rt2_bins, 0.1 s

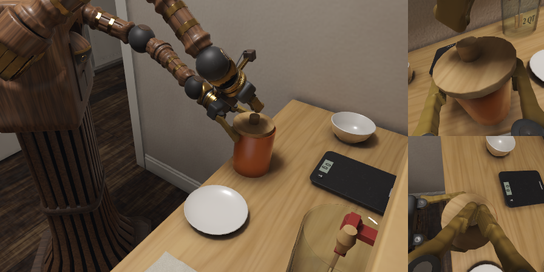R 625 -289 206, 64 29 -71, 41 -91 0, 0. L 615 -273 124, 61 -75 -25, -78 -63 -1, 99. Camera 371 -971 617, 14 80 -58, 99 -15 2

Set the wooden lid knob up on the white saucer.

0 128 128 128 128 128 128 153 128 128 128 128 128 128 25
